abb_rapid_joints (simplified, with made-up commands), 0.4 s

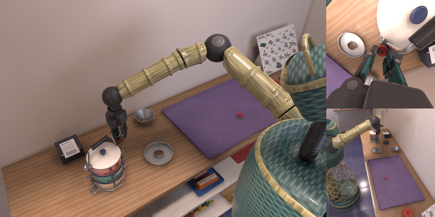R joints 113 4 65 83 -63 -71 -54, 745 199 210, 0 0 -100, 83 56 0, 26. Torso joints 729. Base. Camera -46 583 1087, 59 -49 -65, -65 -76 -3
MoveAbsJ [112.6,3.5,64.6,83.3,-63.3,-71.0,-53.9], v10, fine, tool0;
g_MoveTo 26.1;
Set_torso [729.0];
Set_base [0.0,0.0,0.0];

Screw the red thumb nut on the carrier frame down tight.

MoveAbsJ [118.1,1.5,58.1,85.7,-56.3,-65.6,-6.9], v80, fine, tool0;
g_MoveTo 0.1;
Set_base [-0.1,0.0,0.0];
